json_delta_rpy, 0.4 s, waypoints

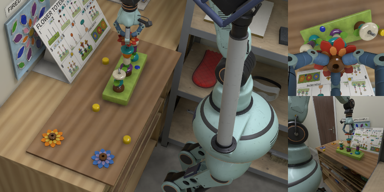R 418 -6 247, -1 -1 -100, 57 82 -1, 25, tips 0 -21 132, 18 10 132, -18 9 132. Base. Camera -184 1170 1378, 26 -62 -74, -88 -47 8

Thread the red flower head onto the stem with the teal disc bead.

{"arm": {"position": {"x": -0.5, "y": 0.8, "z": -7.1}, "rotation": {"roll": 0.6, "pitch": 0.1, "yaw": -0.5}, "grip": 0.07, "thumb": {"thumb_x": 0.0, "thumb_y": 4.0, "thumb_z": -2.4}, "index": {"index_x": -7.8, "index_y": -3.5, "index_z": -4.6}, "middle": {"middle_x": 7.0, "middle_y": -2.8, "middle_z": -4.3}}}
